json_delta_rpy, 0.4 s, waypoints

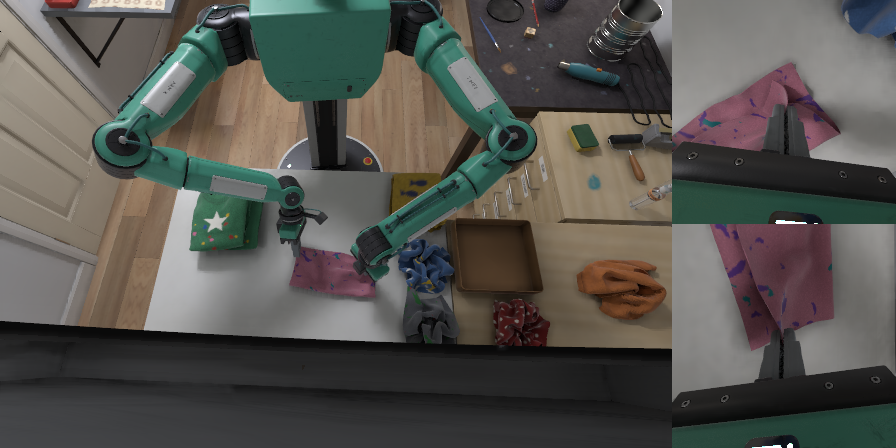R 561 -112 32, 54 0 -84, 82 -22 52, 2. L 629 90 32, 4 -3 -100, 85 52 2, 2. Base. Camera 852 -2 970, -37 1 -93, 6 100 -1

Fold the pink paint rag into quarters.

{"right": {"position": {"x": -6.6, "y": 1.7, "z": -9.0}, "rotation": {"roll": -0.3, "pitch": -2.2, "yaw": -0.5}, "grip": 0.05}, "left": {"position": {"x": -4.9, "y": 0.4, "z": -9.8}, "rotation": {"roll": 1.1, "pitch": -0.1, "yaw": -0.5}, "grip": 0.00}}
